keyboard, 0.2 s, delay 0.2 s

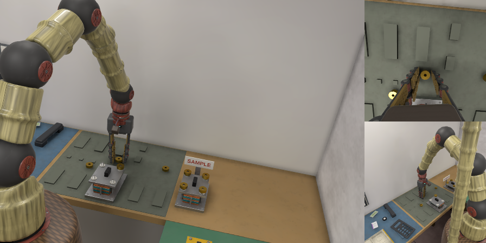R -147 859 1280, 0 100 0, 100 0 -5, 35. Base. Camera 883, 6 47 88, 99 -12 0

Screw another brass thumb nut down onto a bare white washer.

> x12
